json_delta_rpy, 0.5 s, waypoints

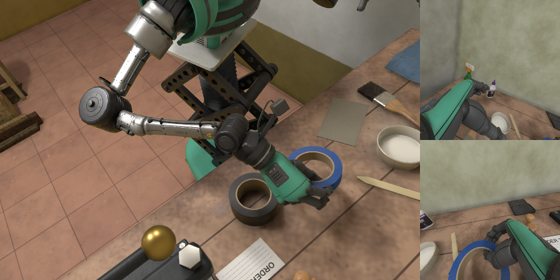R 499 -372 94, 45 55 -71, 75 -66 -4, 12, tips 15 35 123, 24 61 125, 6 64 125, -10 43 56, -22 42 51. L 486 -3 301, 32 -75 -58, -95 -29 -15, 96, tips 15 12 123, 21 -106 124, 4 -106 125, -13 -107 122, -28 -104 102. Camera 583 -739 692, -46 46 -76, 82 55 -16

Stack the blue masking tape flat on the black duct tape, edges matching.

{"right": {"position": {"x": -68.8, "y": -67.4, "z": 5.0}, "rotation": {"roll": 1.3, "pitch": 3.4, "yaw": -8.0}, "grip": 0.00, "thumb": {"thumb_x": 3.7, "thumb_y": 18.0, "thumb_z": -7.1}, "index": {"index_x": -1.4, "index_y": -8.8, "index_z": -3.0}, "middle": {"middle_x": -0.6, "middle_y": -8.7, "middle_z": -3.1}, "ring": {"ring_x": -0.1, "ring_y": 0.3, "ring_z": -0.1}, "little": {"little_x": 0.4, "little_y": 0.0, "little_z": 0.0}}, "left": {"position": {"x": -0.8, "y": 0.1, "z": 0.3}, "rotation": {"roll": 0.0, "pitch": -0.1, "yaw": 0.0}}}
